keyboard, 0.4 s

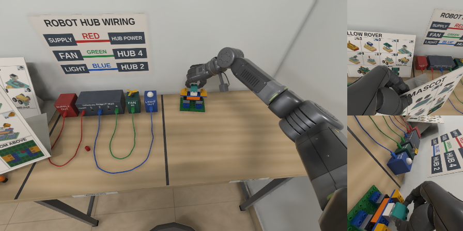R 100 452 596, 2 90 45, -100 0 5, 15, tips 16 26 124, 15 67 125, 7 45 63, -10 42 56, -22 42 51. L -636 222 244, 65 76 -2, 31 -29 -90, 0, tips 16 -40 124, 21 -52 125, 5 -51 124, -12 -49 121, -28 -50 110. Base. Head -9 45. Camera 573, 1 74 67, 100 -1 0

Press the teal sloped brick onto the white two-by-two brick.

R> d1 f4 i1 l1 x15
